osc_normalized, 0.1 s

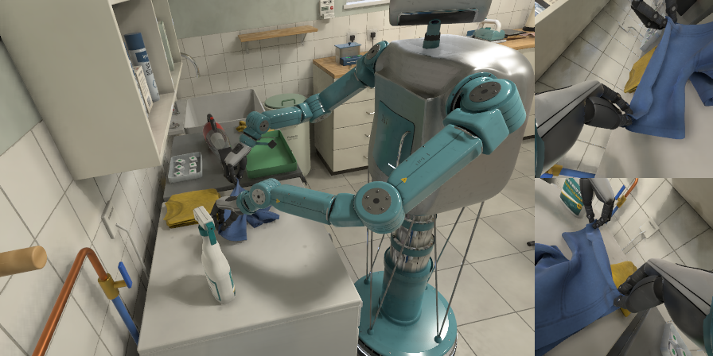R 597 -195 938, 15 2 -99, 87 48 14, 0, tips 15 39 125, 21 51 126, 6 49 124. L 652 34 928, 36 -4 -93, -69 66 -29, 0, tips 14 -47 124, 24 -57 124, 3 -56 125. Base. Camera 578 795 1555, -8 -84 -53, -98 16 -10

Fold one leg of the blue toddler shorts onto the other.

[-0.043, 0.039, 0.083, 0.007, 0.005, -0.001, 1.00, 0.000, 0.000, 0.000, 0.000, 0.000, 0.000, 0.000, 0.000, 0.000, -0.036, 0.032, 0.055, 0.003, 0.028, -0.014, 1.00, 0.000, 0.000, 0.000, 0.000, 0.000, 0.000, 0.000, 0.000, 0.000, 0.000, 0.000, 0.000]
